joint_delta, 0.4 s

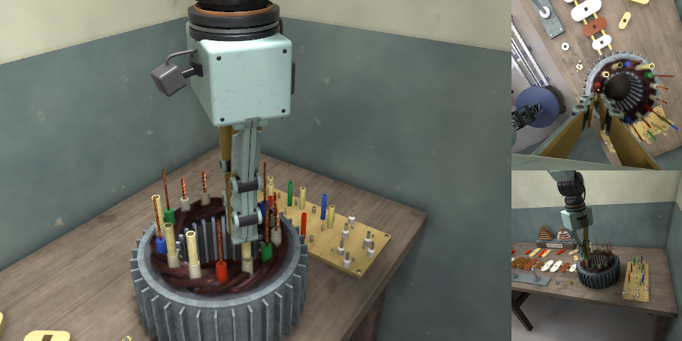R joints 1 35 108 0 37 -56, 756 -8 216, -1 0 -100, 82 -57 -1, 11. Torso joints 166. Camera 467 335 565, 52 -67 -52, -79 -61 -1

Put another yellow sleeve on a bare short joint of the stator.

R499503505496488504515
